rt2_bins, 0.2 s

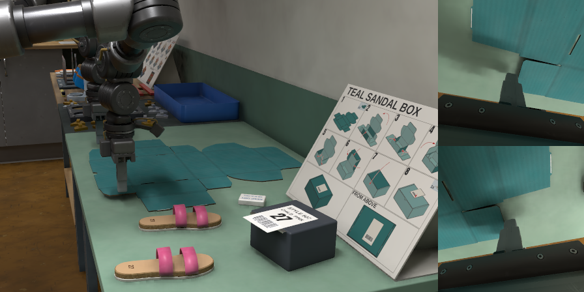R 419 -134 37, 0 0 -100, -9 -100 0, 0. L 457 292 37, 0 0 -100, -9 -100 0, 0. Base. Camera 151 -1279 463, 39 88 -27, 91 -40 1

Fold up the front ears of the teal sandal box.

0 128 127 110 128 128 128 254 129 127 111 128 128 128 255 128 128 128
